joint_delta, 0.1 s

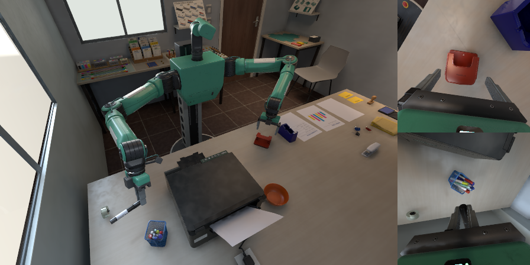R joints 92 60 -82 68 -105 77 81, 738 -588 265, 40 -15 -90, 88 33 34, 17. L joints 102 53 -115 113 -90 73 1, 531 272 113, 1 1 -100, 84 54 1, 110. Torso joints 576. Base. Camera 1160 -536 927, -67 32 -67, 45 89 -2

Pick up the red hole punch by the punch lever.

R481485523472497492742483
